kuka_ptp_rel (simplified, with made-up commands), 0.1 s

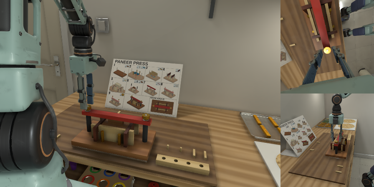R joints -23 13 -8 113 3 54 102, 431 114 176, 0 0 -100, -100 -3 0, 42. Torso joints 360. Base. Camera -159 -254 466, 91 23 -35, 26 -97 3

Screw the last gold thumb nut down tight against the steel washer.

PTP_REL {A1 0.14, A2 -1.69, A3 0.16, A4 -0.50, A5 -0.36, A6 2.03, A7 -1.58}
GRIP(81.7)
